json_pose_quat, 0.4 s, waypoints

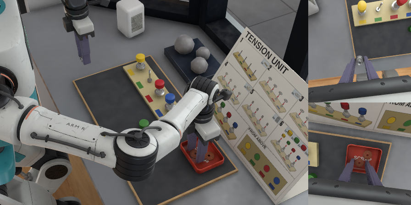R 533 -242 27, 0 1 -100, 14 -99 0, 38. L 305 161 124, 0 0 -100, 14 -99 0, 31. Base. Camera 164 -927 1066, 22 64 -73, 95 -32 1
{"right": {"position": [0.533, -0.242, 0.027], "rotation": [0.003, -0.997, -0.071, -0.002], "gripper": 0.038}, "left": {"position": [0.305, 0.161, 0.124], "rotation": [0.000, -0.997, -0.072, -0.001], "gripper": 0.031}, "base": [0.000, 0.000, 0.000]}

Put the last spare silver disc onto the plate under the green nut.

{"right": {"position": [0.533, -0.242, 0.040]}, "left": {"position": [0.305, 0.160, 0.124], "rotation": [0.000, -0.997, -0.072, -0.002], "gripper": 0.028}}
